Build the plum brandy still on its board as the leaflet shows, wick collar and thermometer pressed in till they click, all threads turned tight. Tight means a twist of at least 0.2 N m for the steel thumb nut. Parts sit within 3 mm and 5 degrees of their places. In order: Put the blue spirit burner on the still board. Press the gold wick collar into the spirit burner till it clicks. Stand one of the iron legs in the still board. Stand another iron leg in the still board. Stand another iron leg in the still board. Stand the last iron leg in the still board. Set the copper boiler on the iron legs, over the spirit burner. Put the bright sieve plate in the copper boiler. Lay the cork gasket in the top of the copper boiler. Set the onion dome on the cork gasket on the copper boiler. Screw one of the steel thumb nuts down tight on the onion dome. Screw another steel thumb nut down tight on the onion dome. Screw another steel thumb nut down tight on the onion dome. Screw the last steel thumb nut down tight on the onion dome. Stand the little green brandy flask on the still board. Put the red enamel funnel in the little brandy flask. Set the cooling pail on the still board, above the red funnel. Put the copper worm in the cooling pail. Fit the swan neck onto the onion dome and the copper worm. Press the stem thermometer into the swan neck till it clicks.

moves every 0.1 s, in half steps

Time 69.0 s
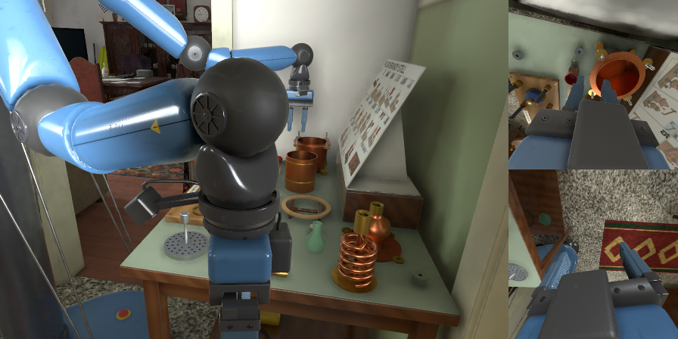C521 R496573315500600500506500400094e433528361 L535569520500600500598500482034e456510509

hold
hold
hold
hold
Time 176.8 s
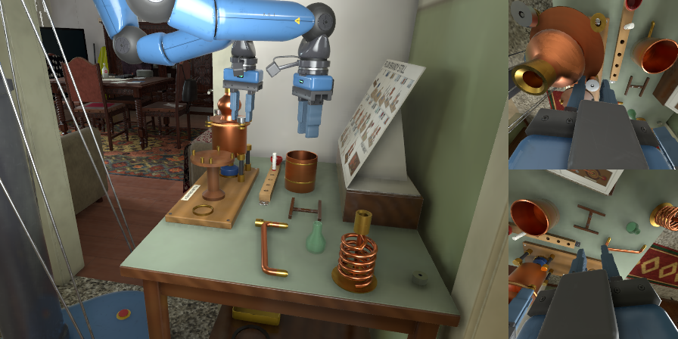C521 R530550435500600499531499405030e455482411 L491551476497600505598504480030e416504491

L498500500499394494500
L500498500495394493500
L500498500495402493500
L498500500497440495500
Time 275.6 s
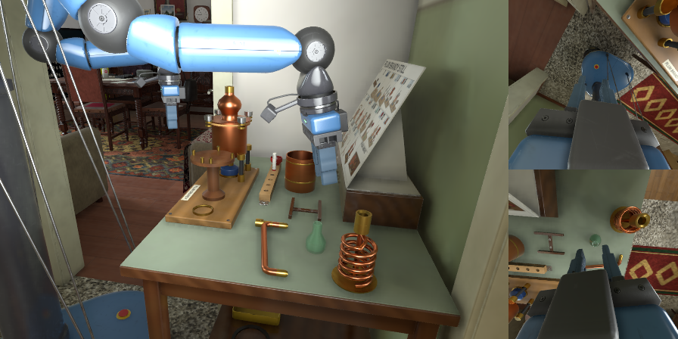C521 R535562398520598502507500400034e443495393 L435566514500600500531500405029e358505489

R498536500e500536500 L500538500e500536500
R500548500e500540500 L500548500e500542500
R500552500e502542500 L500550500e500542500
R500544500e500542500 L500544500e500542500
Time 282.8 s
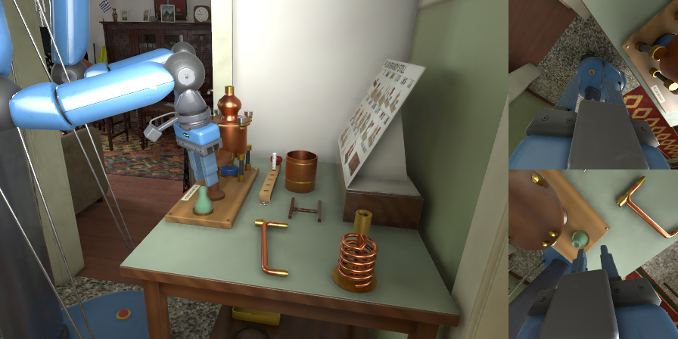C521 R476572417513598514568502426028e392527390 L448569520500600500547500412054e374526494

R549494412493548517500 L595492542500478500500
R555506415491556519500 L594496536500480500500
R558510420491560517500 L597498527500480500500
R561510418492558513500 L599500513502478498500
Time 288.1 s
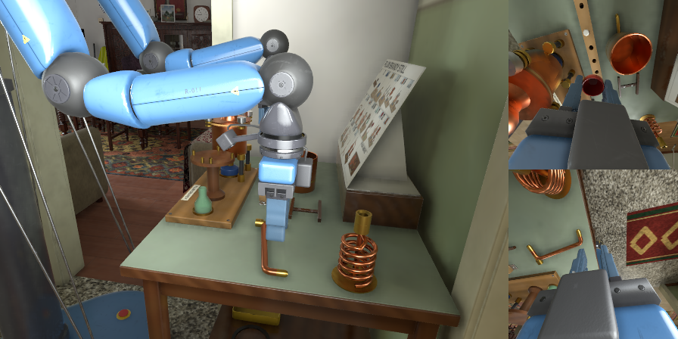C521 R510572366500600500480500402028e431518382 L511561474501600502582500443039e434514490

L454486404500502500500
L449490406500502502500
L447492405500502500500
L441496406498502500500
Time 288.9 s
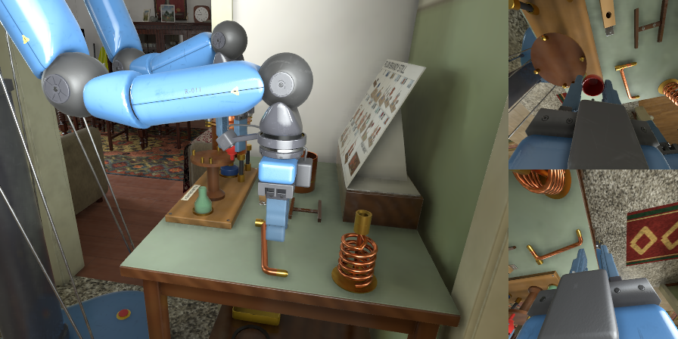C521 R509572366500600500480500402028e431518382 L485559433502600500580498440039e420518477

L426518428496496501500
L432534454498486502500
L442548481498476502500
L462546509500476502500
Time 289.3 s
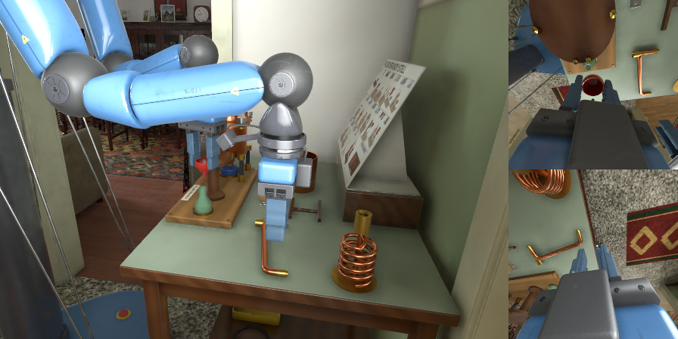C521 R509572366500600500480500402028e431518382 L471568425501600499587499451039e412521477

L483534522502482502500
L496518516500490502500
L499504504500496500500
L500498500
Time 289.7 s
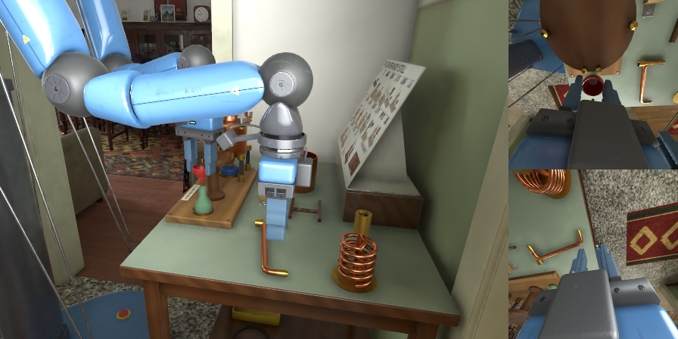C521 R510572366500600500480500402028e431518382 L470571428500600500590500457039e409522479

hold
L500502500
L502512502
L502520502502500500500
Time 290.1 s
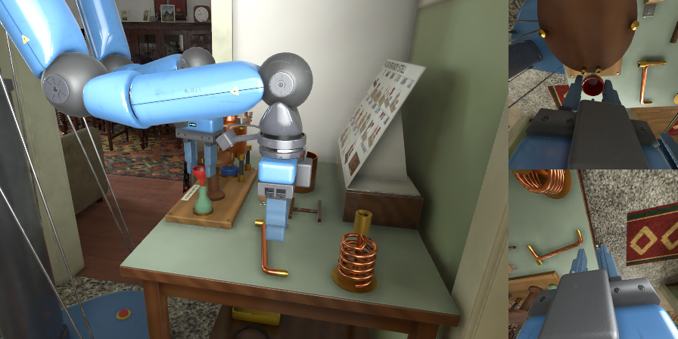C521 R509572366500600500480500402028e431518382 L470573428500600500590500457039e409522479

L502522502
L500522500
L500522500
L500520500
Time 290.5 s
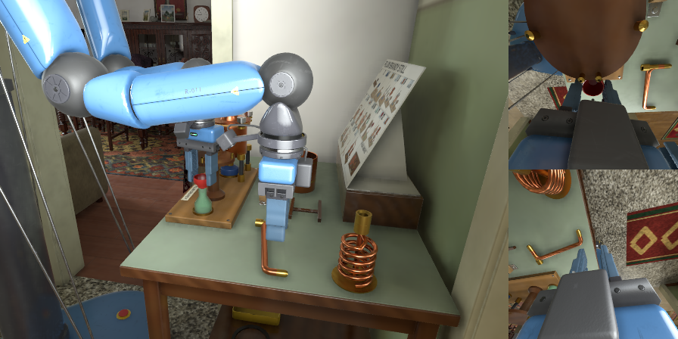C521 R510572366500600500480500402028e431518382 L471578428500600501590500457039e409522479

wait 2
L498502500
hold
L500502500500500502510
hold
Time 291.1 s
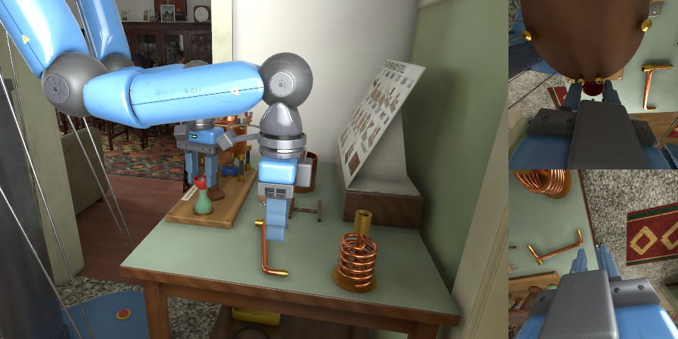C521 R509572366500600500480500402028e431518382 L471578428500600501590500457039e410522479

L500502500500500500500
hold
L500502500
hold
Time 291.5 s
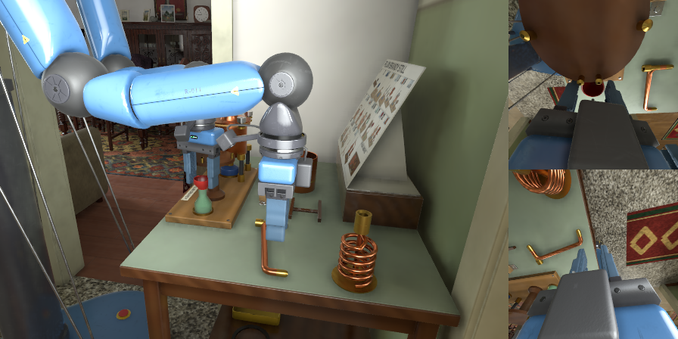C521 R510572366500600500480500402028e431518382 L471579428500600501590500457049e409522479

L498496500
L498478500
L500456500498500498496
L502430498493500493500
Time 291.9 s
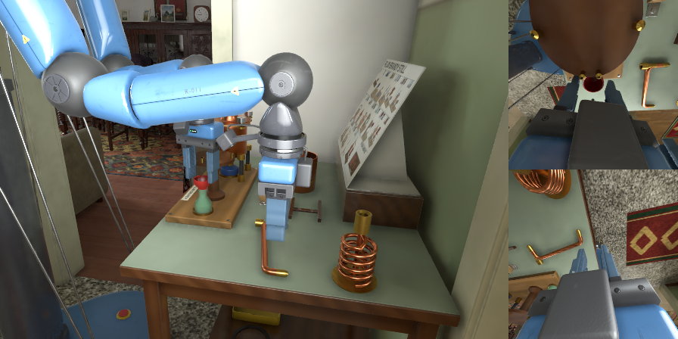C521 R509572366500600500480500402028e431518382 L471574428501600500590499457049e409522479

L506412501488500486500
L522414515488500484500
L540428532490500484496
L559458551492498485500
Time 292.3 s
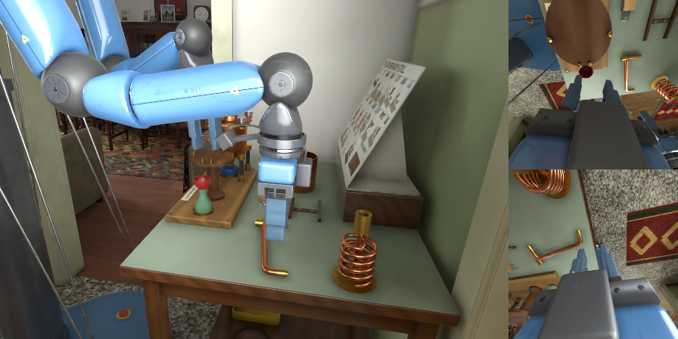C521 R509572366500600500480500402028e431518382 L475556431512599491589486457041e408523482

L573486565494498485496
L579500570498498486500
L578500572502500488496
L576498572503500492500
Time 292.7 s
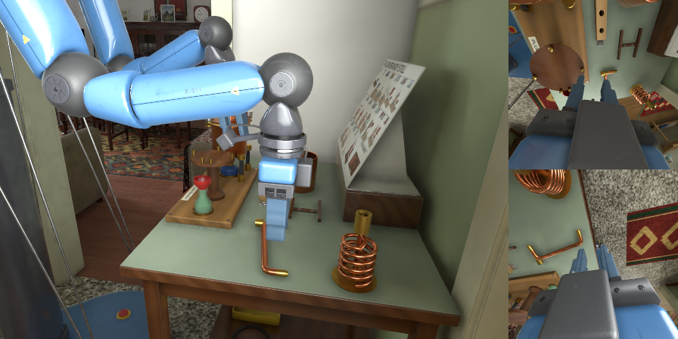C521 R510572366500600500480500402028e431518382 L492554446522597489588476459033e411523486

L574500572505498497496
L574500574506498499500
L574500574508498503496
L572500573507498507500
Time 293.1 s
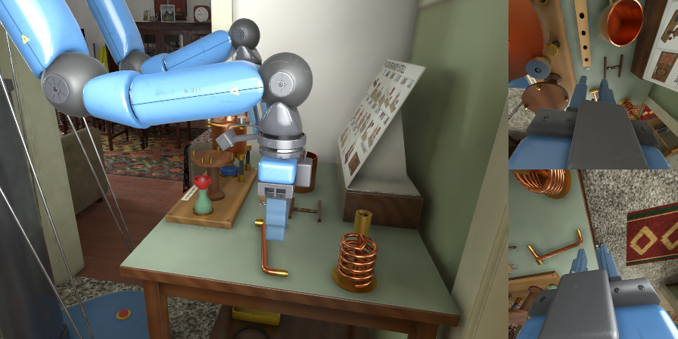C521 R509572366500600500480500402028e431518382 L508554462522597493588477459025e422519488

L570500573506500511500
L568508573508500515500
L561518566508498517500
L540542544506498517500
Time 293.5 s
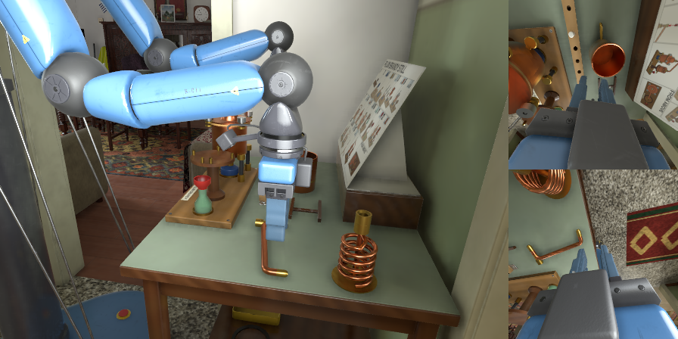C521 R509572366500600500480500402028e431518382 L523557478511599498590490459025e439510491

L517564521504500517500
L501560506502500512500
L496542499501500508500
L496520499
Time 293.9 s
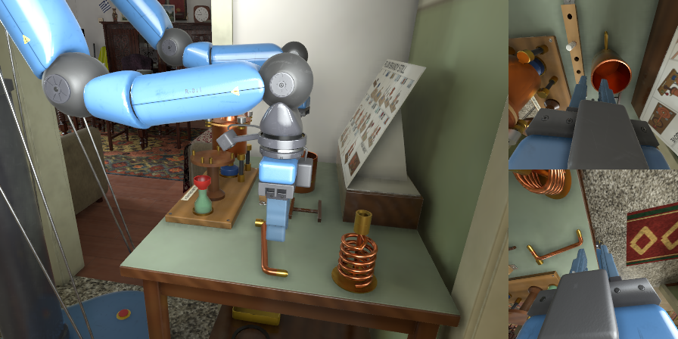C521 R510572366500600500480500402028e431518382 L525569481500600500591500459025e446505491

L498504500
hold
hold
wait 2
L500500498
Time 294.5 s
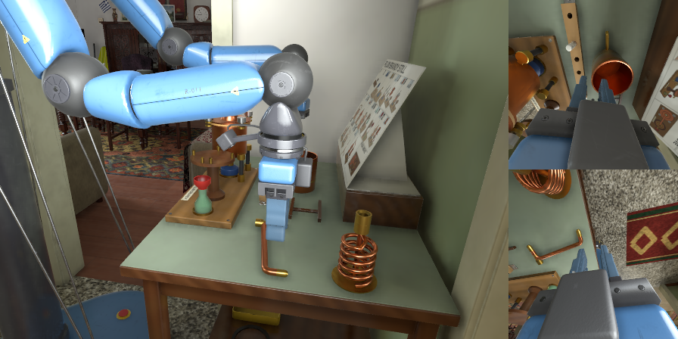C521 R510572366500600500480500402028e431518382 L525569481500600500591500459025e446505491

hold
hold
hold
L499514496500486500500
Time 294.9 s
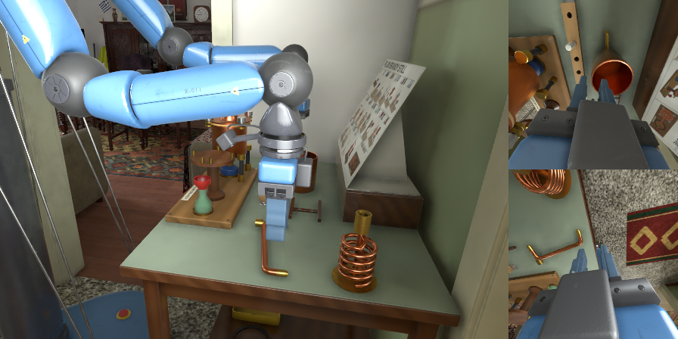C521 R509572366500600500480500402028e431518382 L525570481500600500592500460025e446505491

L495530493500474500500
L495538493500478500500
L498540498500488500500
L500536500
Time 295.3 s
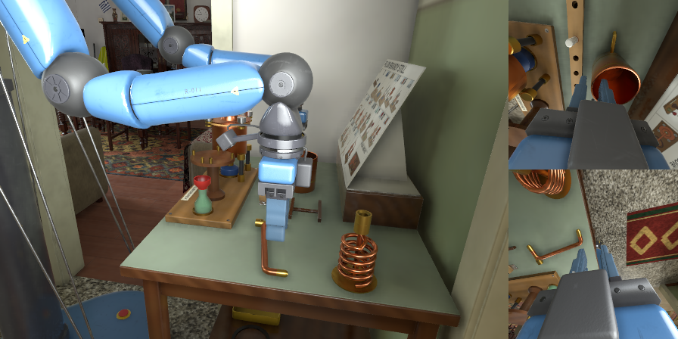C521 R509572366500600500480500402028e431518382 L525578479500600500596500473025e447504490

L498528500
L498514500
L500504500
hold
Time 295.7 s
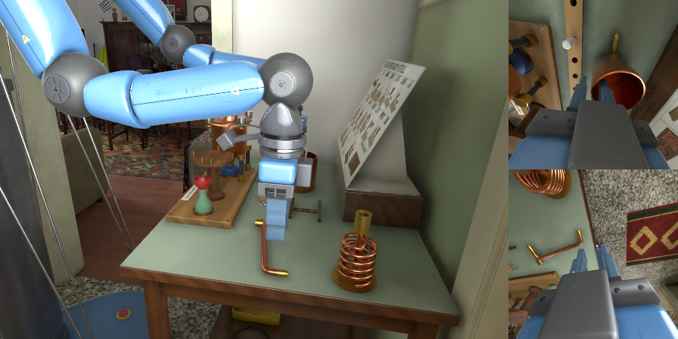C521 R509572366500600500480500402028e431518382 L525581479500600500596500473025e448503490

L500498500500500500475
hold
hold
hold
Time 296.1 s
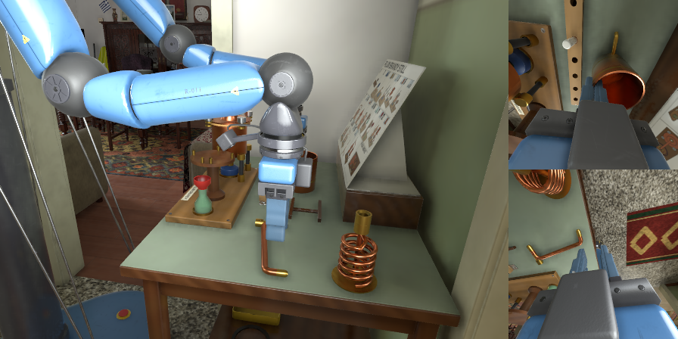C521 R510572366500600500480500402028e431518382 L525581479500600500596500473006e448503490

hold
hold
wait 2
R500494500 L500496500
R500482500e500482500 L500482500e500484500
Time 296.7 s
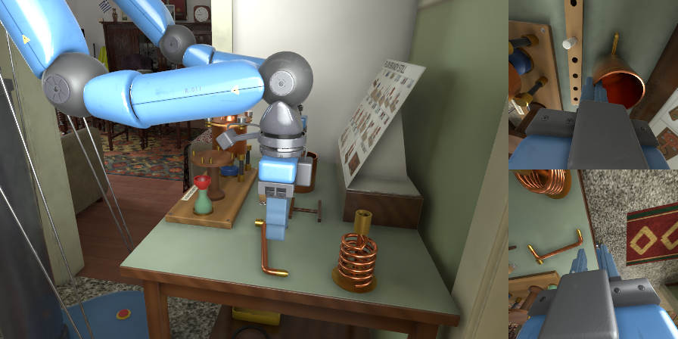C521 R510571366500600500480500402028e431518382 L524581479499600500596501473005e448503490

R500466500e500466500 L500464500e500466500
R498452500e500458500 L500450500e496460501
R496450499e500458500 L498446500e494464501
R498452500e500458500 L498448500e496464501
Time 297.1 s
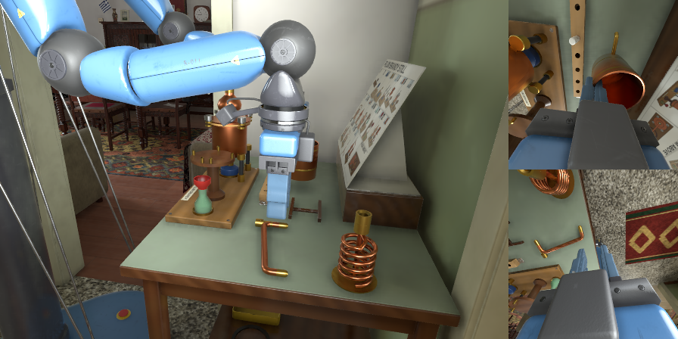C521 R509561366500600500480500402028e432510382 L525570479500600500596500473005e447495490

R500458500e500460500 L498456500e498462500
R500464500e500460500 L500464500e500460500
R500476500e500462500 L500474500e502458500
R500490500
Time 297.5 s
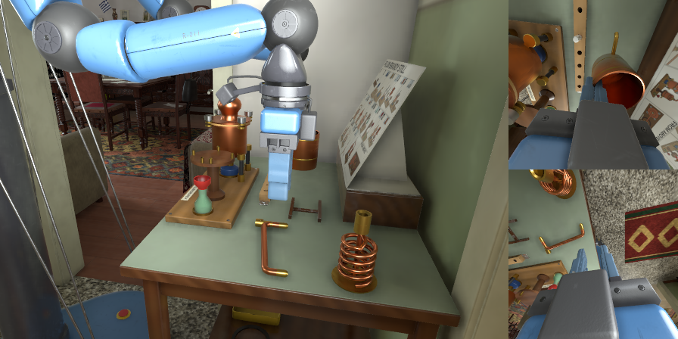C521 R510555366500600500480500402028e432501382 L524564479499600500596501473005e448486490

hold
hold
hold
hold
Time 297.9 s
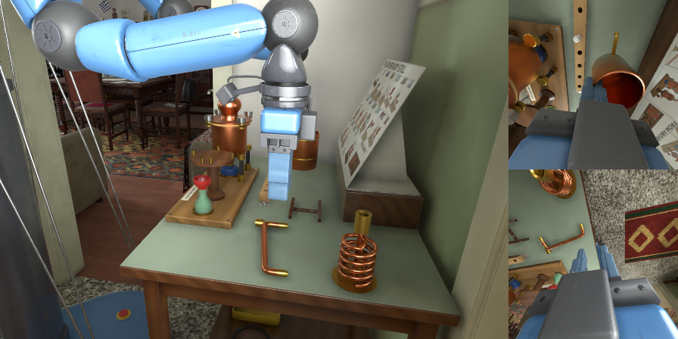C521 R510555366500600500480500402028e432501382 L524564479499600500596501473005e448486490

L500482500500520498500
L498464500500544498500
L495448495500564500500
L491438493500578500500
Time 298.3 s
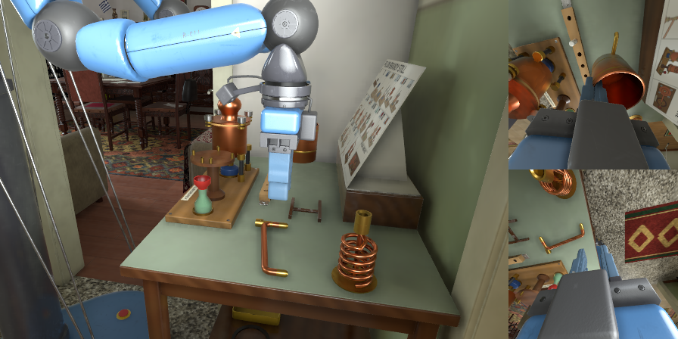C521 R510555366500600500480500402028e432501382 L524555479500600500579500439005e446488490

L486436488500586500500
L478440483500590500500
L473444476500590500500
L466450469500588500500
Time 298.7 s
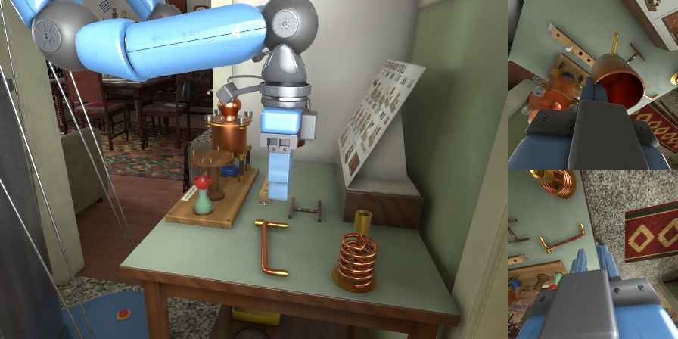C521 R510555366500600500480500402028e432501382 L519543475500600500524500403005e441491489

L459460464500588500500
L453470461500590500500
L452480458500590500500
L452486456500588500500
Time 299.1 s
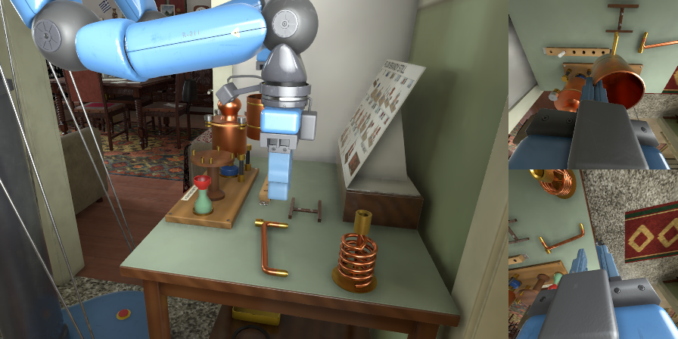C521 R510555366500600500480500402028e432501382 L509537466500600501457501410005e434495486

L450492456500588500500
L450496458500588502500
L450500458500588502500
L450500456498590500500
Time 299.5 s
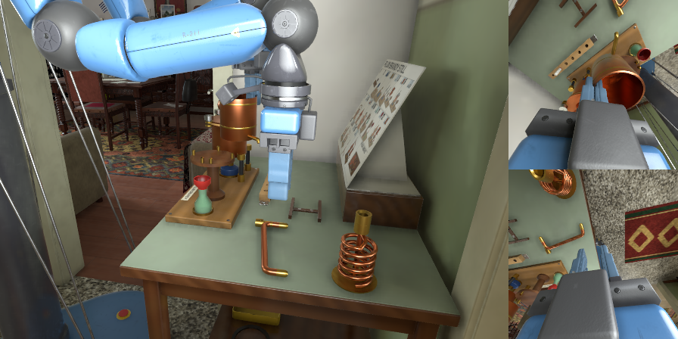C521 R510555366500600500480500402028e432501382 L498537456501600501410501457005e427499484

L450500456498590500500
L450502456500588502500
L452506458500582502500
L459508466500574500500
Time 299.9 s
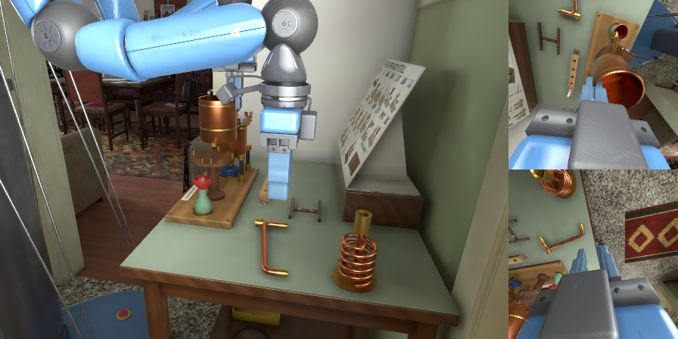C521 R510555366500600500480500402028e432501382 L487538447501600500402501520005e420502482

L471512476500556500500
L482512485500538502500
L491508495499520504500
hold
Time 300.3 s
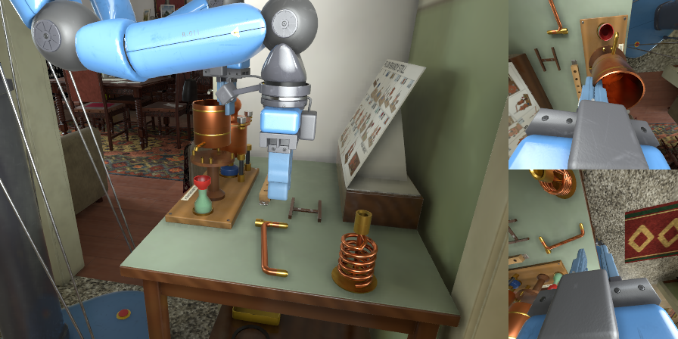C521 R510555366500600500480500402028e432501382 L484541444500600500410500543005e417503482

hold
hold
L500510502502492500500
L499524504502484500500
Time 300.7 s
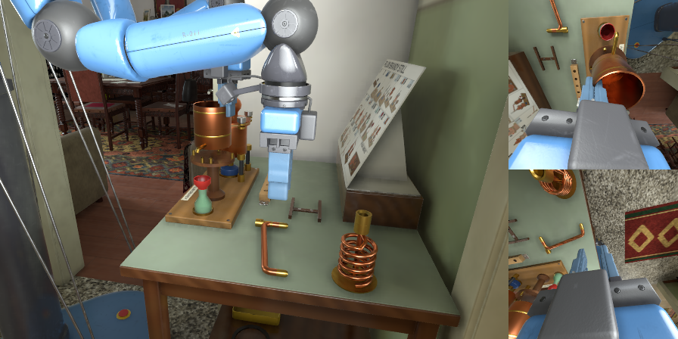C521 R510555366500600500480500402028e432501382 L484542444500600500408500540005e417503482

L499528504500486500500
L499524504500492500500
L500522502
L498520502
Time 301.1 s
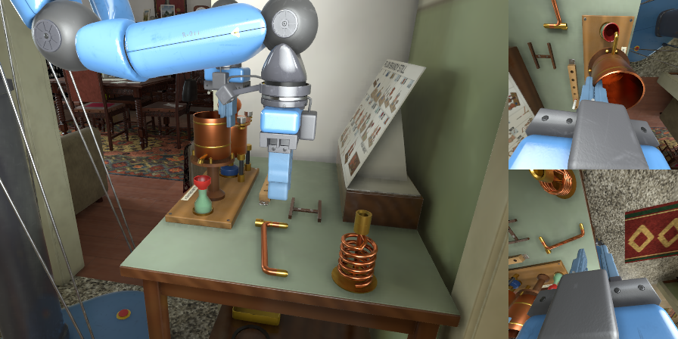C521 R510555366500600500480500402028e432501382 L484548445500600500406500535005e415504483

L498510500
L498502500
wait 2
L498502500500500500512
hold
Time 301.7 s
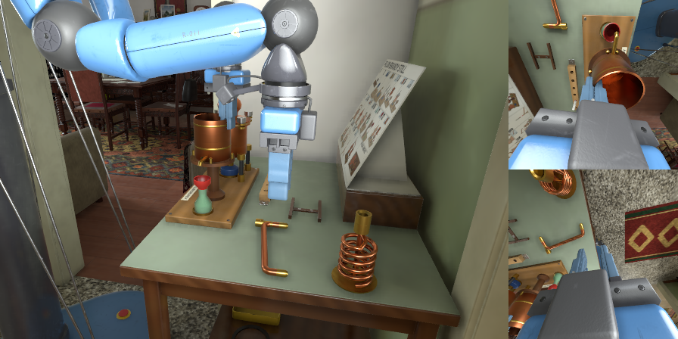C521 R510555366500600500480500402028e432501382 L484549445500600500406500534005e415504483

hold
hold
hold
hold
R508498501499496496500 L500488500
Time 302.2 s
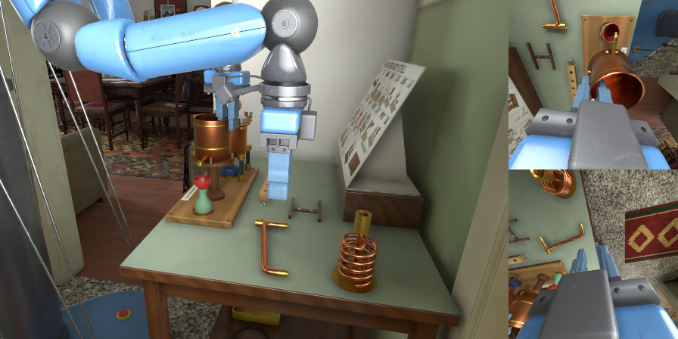C521 R510555366500600500480500402028e432501382 L484549445500600500406500534017e415504483

R525498506498490488500 L500468500
R545500509497484479514 L501454506496490497500
R561500511496476471500 L506448515489476492500
R573500515497472465500 L510454528483462489500
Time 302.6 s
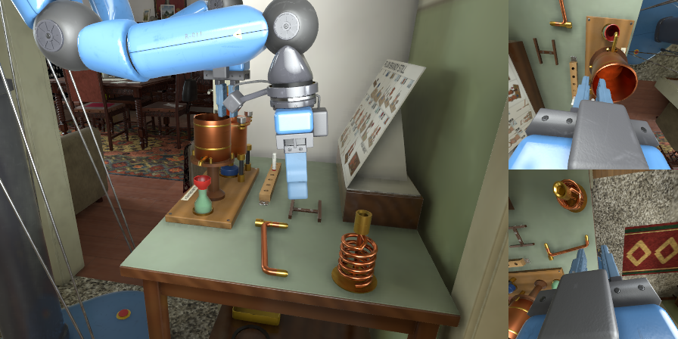C521 R519555367515599499492500400037e432501383 L485541446503600497404504526017e415504484

R574500517499472464500 L514466542478452487500
R574500517501472464500 L515474551476446484500
R574502517503470464500 L516476555476446484500
R568504516505472466500 L518478557474446486500
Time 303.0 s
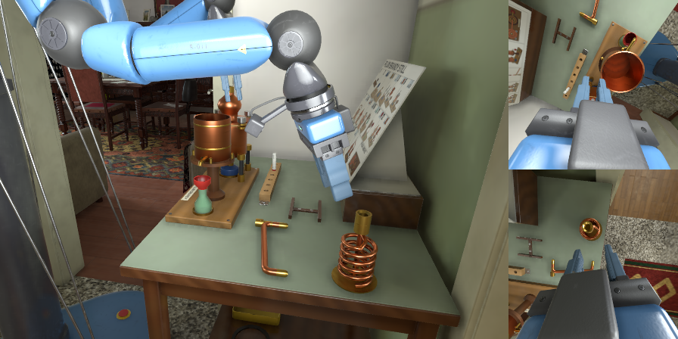C521 R535555371539592506514500401042e434500383 L488534457518597483402516486017e407507491

R562508515507474469500 L519480559473442488500
R547514511506480473500 L521480564475440488500
R529514506505486481500 L520480570475436490500
R514512504504492488500 L521480578477432493500
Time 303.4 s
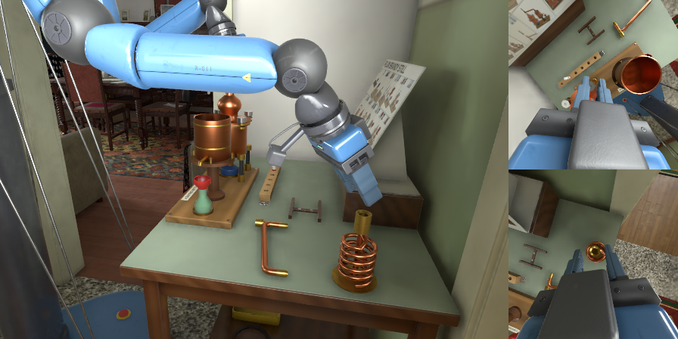C521 R546558374554582517529500404042e436498381 L493530471536590477421516441017e399509496

R504504501501496494500 L520480584478428497500
L520480586482428501500
L518482586485428506500
L516486581489430508500
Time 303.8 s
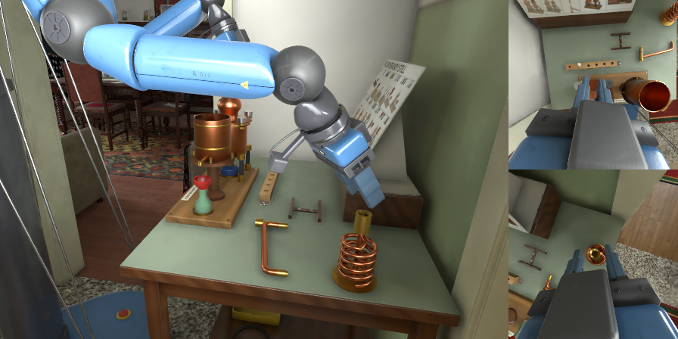C521 R546559374556581518531500405042e436498381 L497525490546588487464505407017e398509498

L513488573495438509500
L510490556497450508500
L506492539499464506500
L502496525501480504500
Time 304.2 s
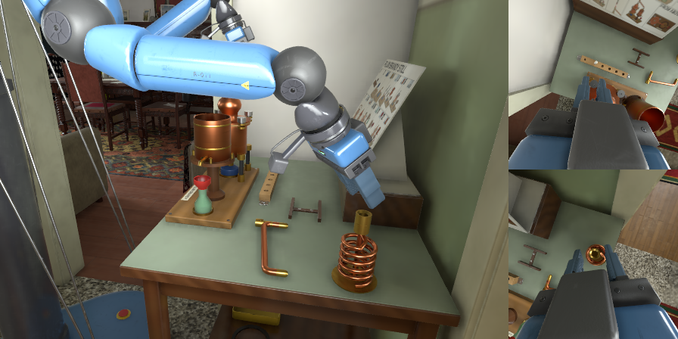C521 R546559374556581518531500405042e436498381 L499523503543590501502500400017e403508499

L501498510500492502500
hold
hold
hold
